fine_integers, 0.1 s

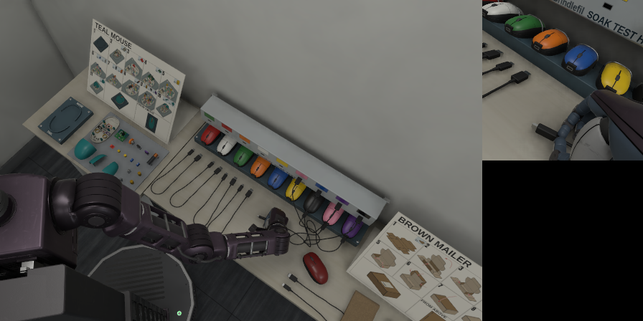R 124 -576 0, 18 25 -95, 82 -58 0, 0, tips 15 32 91, 16 43 92, 5 37 58, -8 34 51, -18 34 46. Base. Camera -248 -398 1293, 43 -9 -90, -16 -99 2
12445,-57593,-25,-26352,-13591,-4151,0,1477,3154,9058,1592,4295,9179,548,3684,5776,-813,3432,5115,-1824,3375,4619,0,0,0

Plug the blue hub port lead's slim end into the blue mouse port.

12445,-57550,286,-26350,-13586,-4137,0,1493,3526,8890,1626,4017,9011,539,3676,5791,-817,3401,5155,-1809,3376,4611,12,-9,3
